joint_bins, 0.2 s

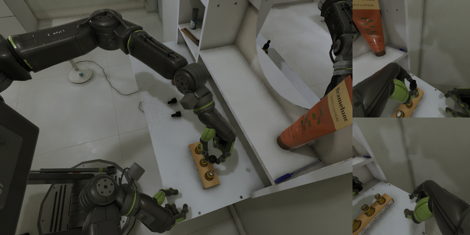R joints 77 33 -100 129 -159 111 -7, 468 -119 56, 65 29 -70, 41 -91 0, 17, tips 15 24 124, 15 69 125, 6 43 74, -10 40 66, -22 39 60. L joints 90 27 -91 78 105 -38 28, 573 -40 136, -23 -54 -81, -88 46 -6, 8, tips 16 -30 124, 16 -62 125, 7 -45 63, -10 -43 56, -22 -42 50. Torso joints 278. Base. Camera 428 -161 594, 13 50 -86, 98 -19 4

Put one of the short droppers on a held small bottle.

128 128 128 128 128 128 128 46 128 128 128 128 128 128 128 128 128 128 128 128 128 128 128 123 120 129 119 132 130 141 0 128 128 128 128 128 128 128 128 128 128 128 128 128 128 128 128 128 128 128
